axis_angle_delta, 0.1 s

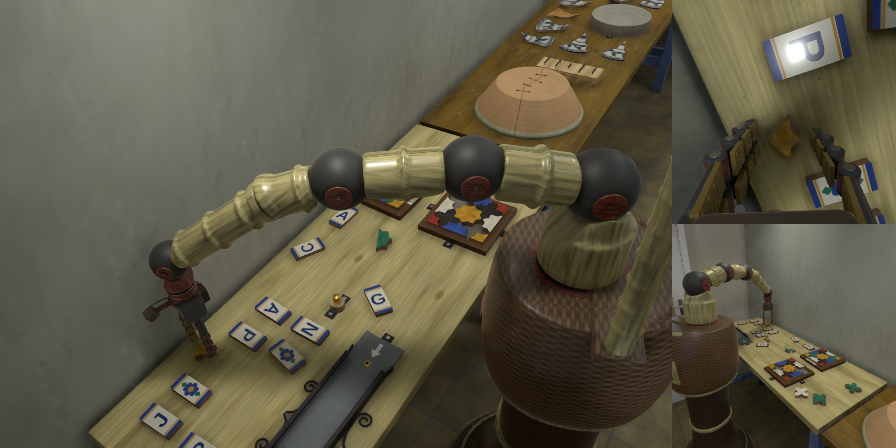R 828 186 881, -1 0 -100, -80 59 1, 59. Base. Camera 208 858 1963, 26 -70 -67, -96 -28 -8

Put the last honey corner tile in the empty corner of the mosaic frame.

position: 0.1 0.0 -1.0; rotation: 0.12 -0.99 0.02 0.1
base: 0.0 0.0 0.0
